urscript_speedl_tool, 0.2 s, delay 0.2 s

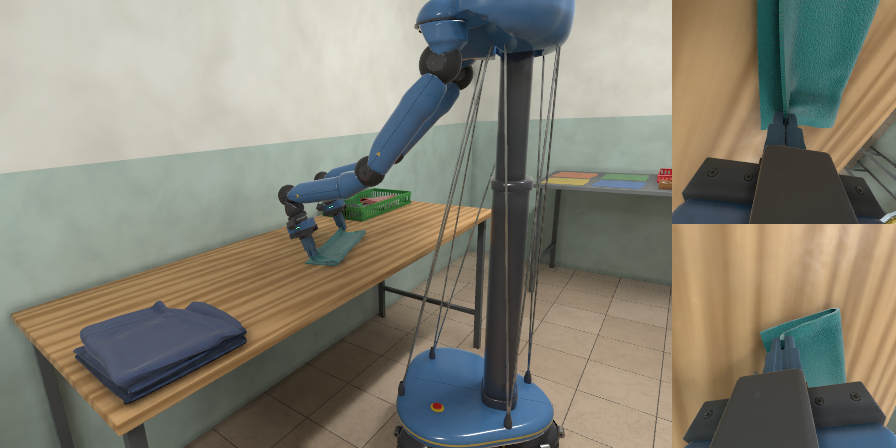R 5 470 1710, 34 94 -3, 87 -32 -38, 4. L -109 470 1381, 32 94 -9, 87 -33 -36, 5. Base. Camera 505, -1 26 97, 100 5 0

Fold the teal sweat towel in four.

speedl(in_tool([0.000, -0.008, -0.005, 0.00, 0.00, 0.00]), a=5) # right
rq_move(217) # right
speedl(in_tool([-0.001, -0.023, -0.010, 0.00, 0.00, 0.00]), a=5) # left
rq_move(216) # left
set_base([0.000, 0.000, 0.00])
